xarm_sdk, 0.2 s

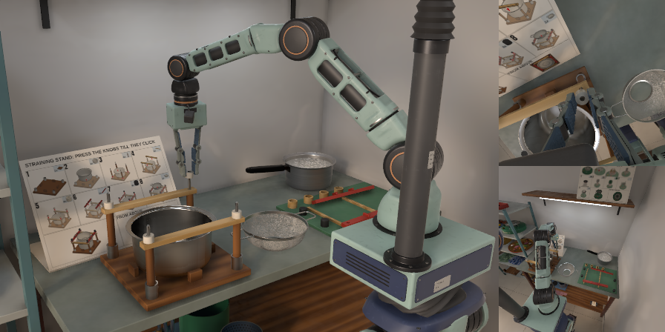R 591 238 1076, 2 -2 -100, -15 -99 2, 23. Base. Camera -652 916 1551, 77 -55 -32, -58 -82 1
arm.set_servo_cartesian([590.5, 237.5, 1076.1, 178.8, -1.2, -8.6])
arm.set_gripper_position(141)
base.move(0.0, 0.0, 0.0)

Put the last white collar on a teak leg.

arm.set_servo_cartesian([590.7, 238.1, 1071.2, 178.8, -1.3, -8.5])
arm.set_gripper_position(0)
base.move(0.0, -0.2, 0.0)
